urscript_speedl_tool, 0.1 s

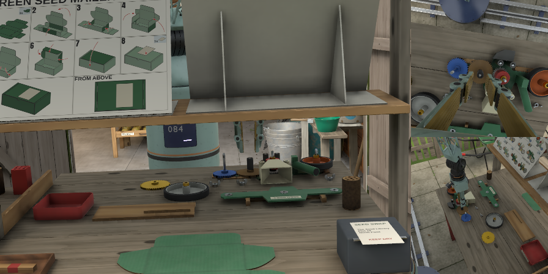R 112 412 1824, -1 100 -1, 100 1 -1, 34. Camera 1363, -1 21 98, 100 5 0

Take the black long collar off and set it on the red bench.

speedl(in_tool([0.006, 0.004, 0.008, 0.00, 0.00, 0.00]), a=5)
rq_move(205)
